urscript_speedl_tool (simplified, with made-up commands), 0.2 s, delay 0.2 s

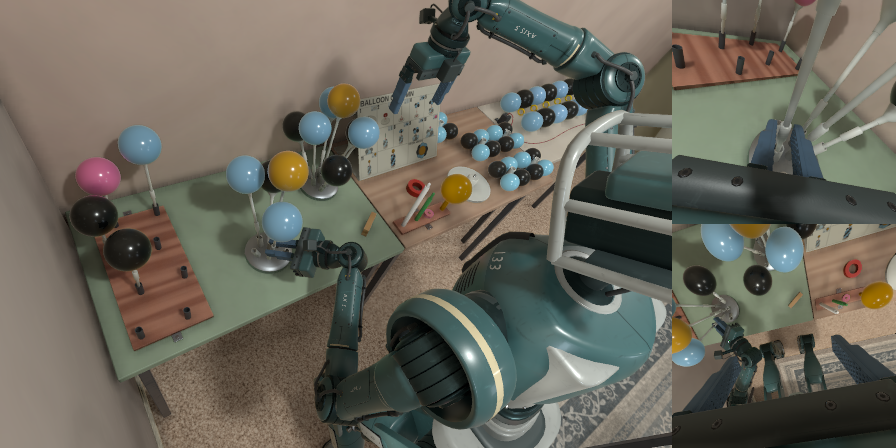R 277 439 677, 0 100 0, 86 0 52, 110. L 36 826 528, -87 42 27, 20 -19 96, 18. Base. Camera 908, 19 78 60, 97 -23 0

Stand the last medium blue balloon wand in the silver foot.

right: speedl(in_tool([0.000, 0.000, 0.000, 0.00, 0.00, 0.00]), a=5)
right: rq_move(0)
left: speedl(in_tool([-0.006, 0.002, -0.021, 0.00, 0.00, 0.00]), a=5)
left: rq_move(189)
set_base([0.000, 0.000, 0.00])
